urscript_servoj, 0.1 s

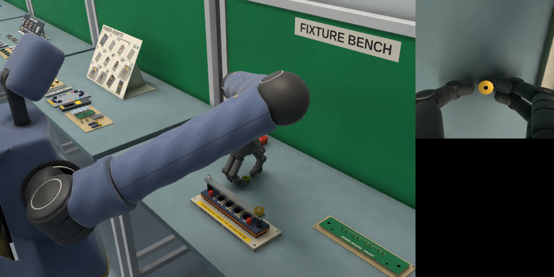R joints 118 24 -115 110 -69 19 -13, 704 -53 11, 0 0 -100, -99 -12 0, 37, tips 0 -30 158, 15 28 160, -15 30 160. Torso joints 465. Base. Camera -38 -1177 927, 41 77 -49, 87 -50 -5
servoj([2.0525, 0.4205, -2.0112, 1.9280, -1.2042, 0.3244, -0.2226])
rq_move(193)
set_thumb([0.000, -0.030, 0.158])
set_index([0.015, 0.028, 0.160])
set_middle([-0.015, 0.030, 0.160])
set_torso([0.465])
set_base([0.000, 0.000, 0.0000])

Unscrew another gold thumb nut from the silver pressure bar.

servoj([2.0789, 0.4286, -1.9866, 1.9251, -1.2331, 0.3605, -0.1230])
rq_move(194)
set_thumb([0.000, -0.030, 0.159])
set_index([0.015, 0.029, 0.160])
set_middle([-0.015, 0.029, 0.160])
set_base([0.000, 0.000, -0.0003])
